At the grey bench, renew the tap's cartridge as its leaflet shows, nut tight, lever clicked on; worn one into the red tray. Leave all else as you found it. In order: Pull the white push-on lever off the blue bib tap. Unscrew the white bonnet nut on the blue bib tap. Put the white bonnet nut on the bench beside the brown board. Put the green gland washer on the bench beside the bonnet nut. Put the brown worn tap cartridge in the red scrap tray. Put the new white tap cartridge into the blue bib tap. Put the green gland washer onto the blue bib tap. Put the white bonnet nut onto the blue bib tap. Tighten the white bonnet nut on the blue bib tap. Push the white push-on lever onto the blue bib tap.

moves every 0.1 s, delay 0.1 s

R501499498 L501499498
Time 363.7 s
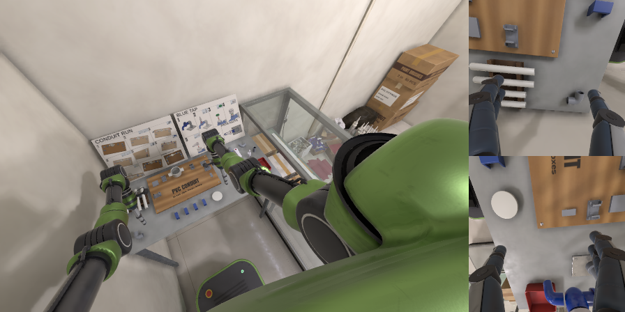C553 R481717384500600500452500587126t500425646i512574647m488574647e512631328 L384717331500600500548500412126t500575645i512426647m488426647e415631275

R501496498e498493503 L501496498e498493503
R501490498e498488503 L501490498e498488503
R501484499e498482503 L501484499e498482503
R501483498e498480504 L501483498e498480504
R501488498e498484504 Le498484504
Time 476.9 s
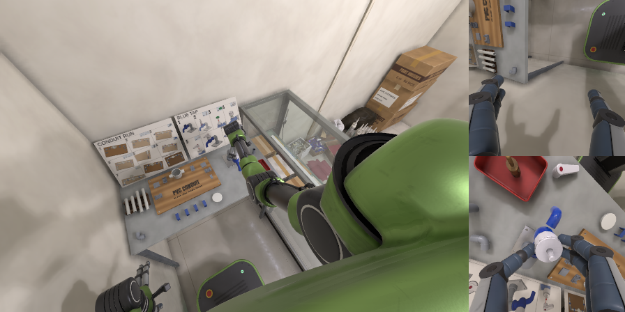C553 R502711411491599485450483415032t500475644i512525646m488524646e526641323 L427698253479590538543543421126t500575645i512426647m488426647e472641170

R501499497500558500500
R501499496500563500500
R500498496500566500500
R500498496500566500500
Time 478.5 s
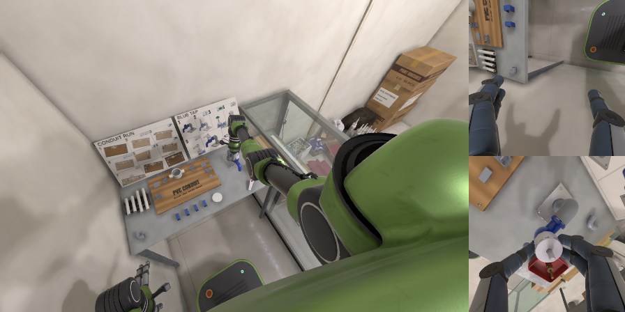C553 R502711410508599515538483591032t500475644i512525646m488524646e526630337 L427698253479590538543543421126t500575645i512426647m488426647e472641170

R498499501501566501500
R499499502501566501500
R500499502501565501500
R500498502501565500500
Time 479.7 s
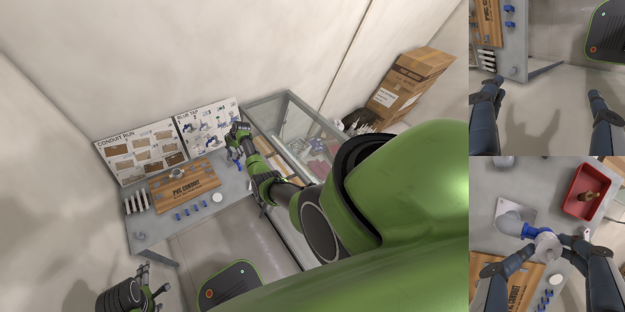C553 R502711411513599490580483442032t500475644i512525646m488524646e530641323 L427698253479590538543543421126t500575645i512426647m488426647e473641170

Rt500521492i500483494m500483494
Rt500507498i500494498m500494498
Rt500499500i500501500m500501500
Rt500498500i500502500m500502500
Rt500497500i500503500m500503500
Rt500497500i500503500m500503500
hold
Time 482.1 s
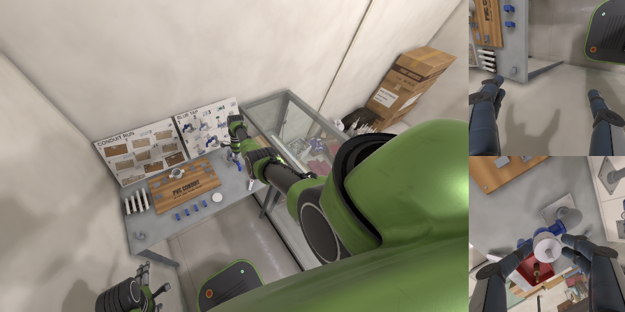C553 R503711411494598517470482594044t500469646i512530646m488530646e524627338 L427698253479590538543543421126t500575645i512426647m488426647e473641170

R501498499500428499500
R501499500500428499500
R501499500500428499500
R500499500500428500500
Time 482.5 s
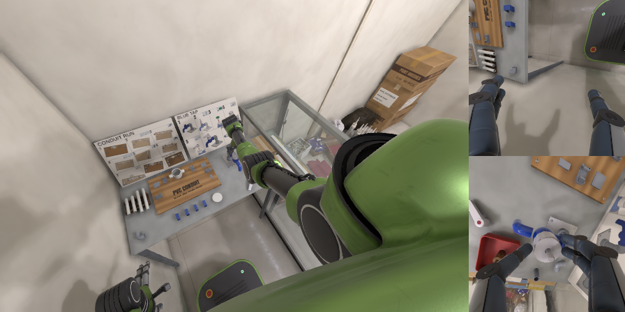C553 R503711411483598506409482537044t500469646i512530646m488530646e522631334 L427698253479590538543543421126t500575645i512426647m488426647e473641170

R500499500500428500500
R500499500501428500500
R500499500501428499500
R500500500501431500500
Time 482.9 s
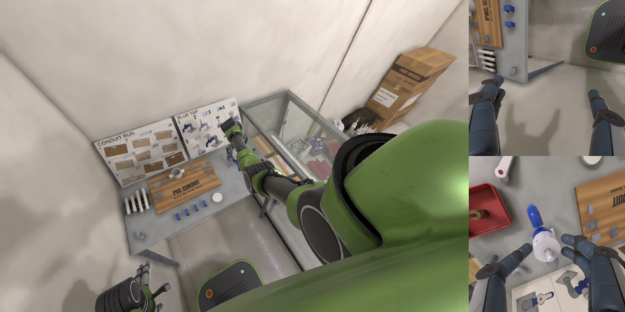C553 R502711411486598490419482445044t500469646i512530646m488530646e524637327 L427698253479590538543543421126t500575645i512426647m488426647e472641170

R500500500501436500500
R500499500501450500500
R500499500501464500500
R500499499501480500500
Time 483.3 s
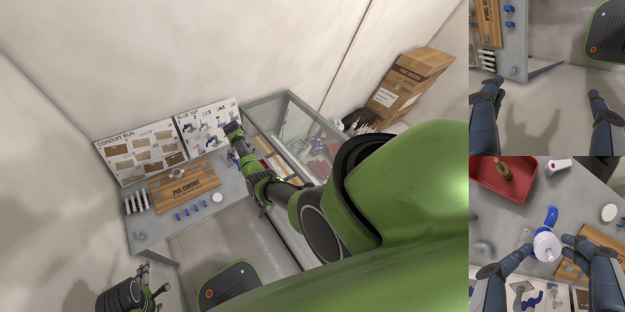C553 R502711411493598484459483410044t500469646i512530646m488530646e526641323 L427698253479590538543543421126t500575645i512426647m488426647e472641170

hold
hold
hold
hold
hold
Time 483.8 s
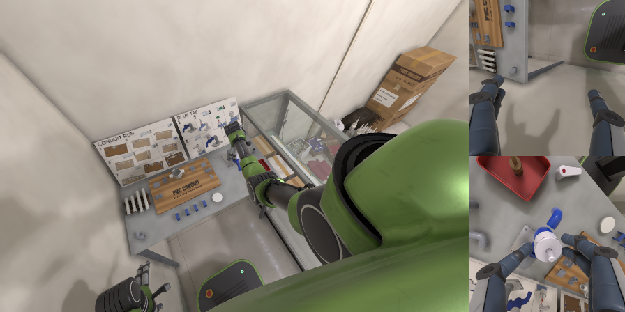C553 R502711411494599484466483407044t500469646i512530646m488530646e526641322 L427698253479590538543543421126t500575645i512426647m488426647e472641170

hold
R500499498
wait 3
Rt500505500i500496500m500495500
hold
Rt500505500i500496500
Rt500500499i500496500m500495500
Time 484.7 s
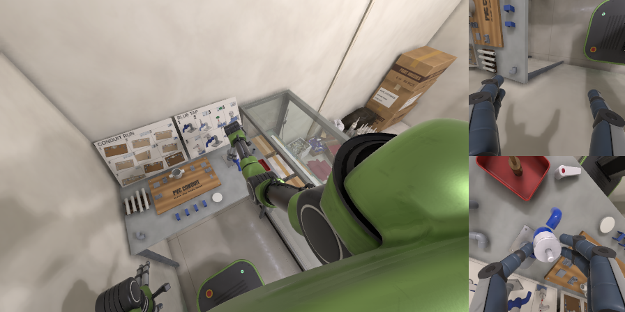C553 R502711411494599484466483407037t500472646i512526646m488526646e526641322 L427698253479590538543543421126t500575645i512426647m488426647e472641170

Rt500499499i500496500m500495500
Rt500499500i500496500m500500501
Rt500505499i500498499m500497499
Rt500518495i500490497m500489496
Rt500527490i500483494m500481493
Rt500521493i500486496m500485495
R500499498500504500500i500485495m500484495
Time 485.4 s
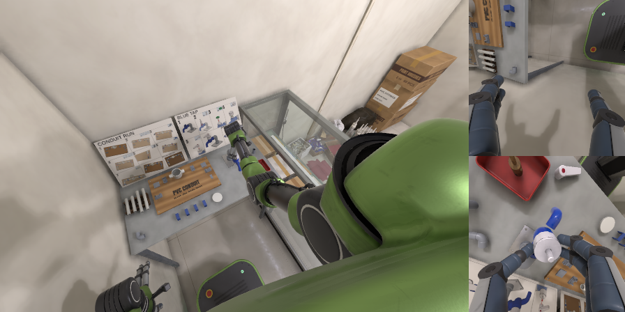C553 R502711411494599484466483407032t500474644i512524646m488523646e526642322 L427698253479590538543543421126t500575645i512426647m488426647e472641170

R500499498500512500500
R501499498500526500500
R501499497500541500500t500522492i500483495m500482494
R501499497500554500500t500525490i500481494m500480493
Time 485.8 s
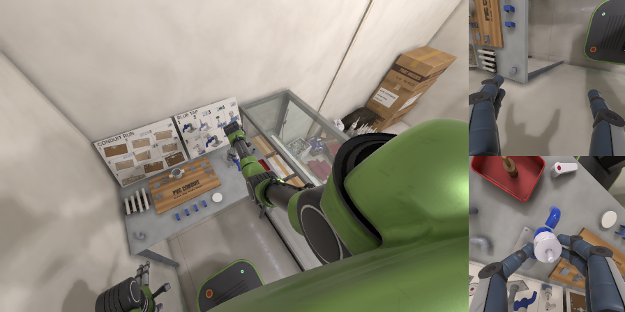C553 R502711411491599485450483415032t500474644i512524646m488523646e525641323 L427698253479590538543543421126t500575645i512426647m488426647e472641170

R501499497500561500500t500528489i500479493m500477492
R501499496500565500500
R501499496499566500500
R500499496499566500500m500478492
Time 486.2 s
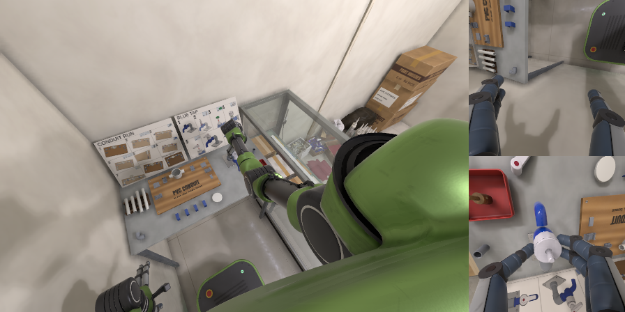C553 R502711411483598496406483470032t500474644i512523646m488523646e523636328 L427698253479590538543543421126t500575645i512426647m488426647e472641170

R500499496499566500500
R499499496499566500500
R499499496499566500500
R499499496499566500500
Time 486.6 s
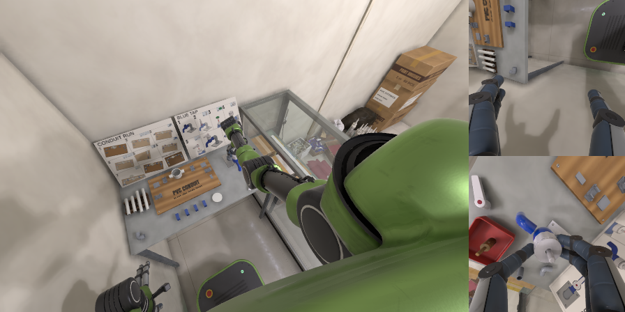C553 R502711411485598509413482546032t500474644i512523646m488523646e522630335 L427698253479590538543543421126t500575645i512426647m488426647e472641170

R498499497499565500500
R498499497499565500500
R498499497500565501500
R498499498500566501500
